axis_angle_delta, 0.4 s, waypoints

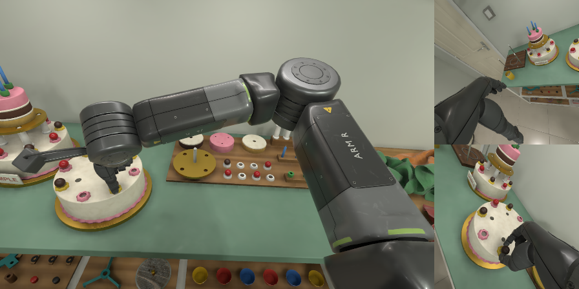R 524 -69 105, 0 0 -100, 100 -3 0, 7, tips 15 33 125, 15 66 126, 7 45 64, -10 42 57, -22 42 52. L 462 373 355, 0 0 -100, -100 0 0, 96, tips 15 12 123, 21 -106 124, 4 -106 125, -13 -107 122, -28 -104 102. Base. Head -35 30. Camera 141 -50 475, 63 -50 -59, -57 -82 8

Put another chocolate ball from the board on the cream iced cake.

right position: 0.0 0.0 -0.2; rotation: 0.19 -0.95 0.26 0.1; gripper: 1.1; thumb: 0.0 -0.3 0.0; index: 0.0 0.2 0.0; middle: 0.0 0.0 0.0; ring: 0.0 -0.1 0.0; little: 0.0 0.0 0.0
left position: 0.0 0.0 0.0
base: 0.0 0.0 0.0
